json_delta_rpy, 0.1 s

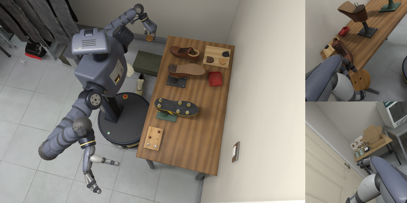R 394 -560 1443, 94 -19 -29, -22 -97 -6, 96, tips 15 -12 123, 21 106 124, 4 106 125, -13 107 122, -28 104 102. L 131 466 931, -3 -8 -100, -96 26 1, 33, tips 14 -13 125, 15 -78 125, 6 -43 68, -10 -42 60, -21 -40 54. Base. Camera 646 -564 2378, -20 35 -92, 93 36 -7

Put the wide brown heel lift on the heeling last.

{"left": {"position": {"x": 17.0, "y": -6.8, "z": -2.8}, "rotation": {"roll": 0.2, "pitch": 0.0, "yaw": -1.0}, "grip": 0.19}}
